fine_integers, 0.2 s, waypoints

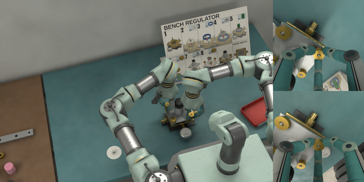R 439 -41 83, 0 0 -100, -99 -10 0, 19, tips 0 -18 145, 15 10 145, -15 7 145. L 521 40 85, 0 0 -100, 41 91 0, 19, tips 0 18 145, 15 -7 145, -15 -9 145. Base. Camera -473 340 1523, 61 -10 -79, -26 -96 -7
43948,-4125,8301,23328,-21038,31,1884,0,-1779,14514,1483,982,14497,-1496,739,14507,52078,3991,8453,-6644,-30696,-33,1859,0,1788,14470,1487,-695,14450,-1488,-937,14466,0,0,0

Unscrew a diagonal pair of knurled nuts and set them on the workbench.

43997,-4189,8336,21773,-22629,27,1814,0,-1886,14469,1533,933,14500,-1557,688,14512,52136,3979,8417,-8799,-30140,-27,1814,0,1845,14419,1540,-743,14401,-1540,-988,14513,-7,2,0
